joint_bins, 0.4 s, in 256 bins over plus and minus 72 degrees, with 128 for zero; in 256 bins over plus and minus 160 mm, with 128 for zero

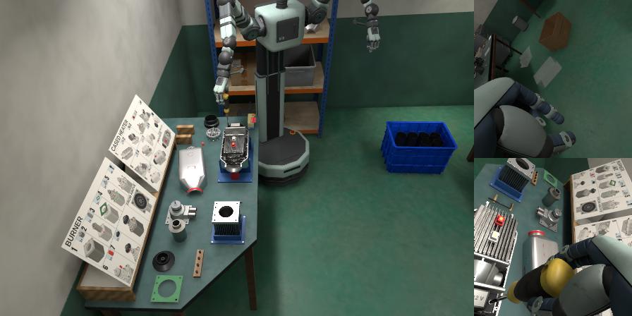R joints 157 32 -21 100 23 -8 4, 474 -530 1108, 3 9 -100, 61 -79 -5, 24, tips 12 19 104, 20 57 106, 5 54 104, -8 36 47. L joints 170 20 -24 121 -13 -16 -42, 453 329 1151, -1 1 -100, -95 30 1, 5, tips 13 -26 104, 13 -52 106, 5 -36 63, -9 -34 56. Torso joints 821. Base. Camera 1854 -951 2060, -70 23 -68, 38 92 -7

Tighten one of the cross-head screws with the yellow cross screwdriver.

99 111 147 102 175 91 203 29 128 128 128 128 128 128 128 128 128 128 128 128 128 128 128 128 128 128 128 17 128 128 128 128 128 128 128 128 128 128 128 128 128 128 128 128
